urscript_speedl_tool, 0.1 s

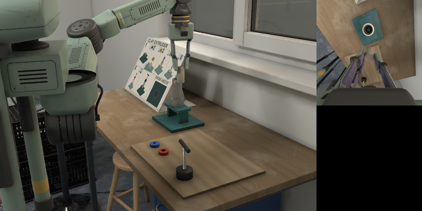R 74 286 1261, 0 100 -1, 100 0 10, 26. Base. Camera 540, -1 33 94, 100 3 0

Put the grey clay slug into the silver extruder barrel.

speedl(in_tool([0.156, -0.001, -0.034, 0.03, 0.00, -0.16]), a=5)
rq_move(205)
set_base([0.000, 0.000, 0.00])
